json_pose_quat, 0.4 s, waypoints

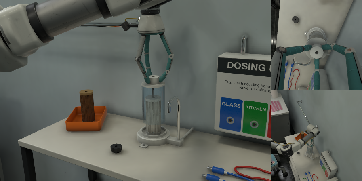R 539 -409 212, 2 -2 -100, 94 -35 2, 31, tips 0 -22 199, 18 11 199, -20 12 199. Base. Camera -349 -748 456, 87 39 -28, 40 -91 -3
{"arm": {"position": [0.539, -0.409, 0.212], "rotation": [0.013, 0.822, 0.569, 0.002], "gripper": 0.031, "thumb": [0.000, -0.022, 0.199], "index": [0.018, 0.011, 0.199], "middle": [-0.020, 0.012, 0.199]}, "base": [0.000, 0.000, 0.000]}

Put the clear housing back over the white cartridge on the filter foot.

{"arm": {"position": [0.538, -0.409, 0.185], "rotation": [0.012, 0.822, 0.569, 0.003], "gripper": 0.017, "thumb": [0.000, -0.010, 0.195], "index": [0.003, 0.002, 0.193], "middle": [-0.003, 0.001, 0.193]}}
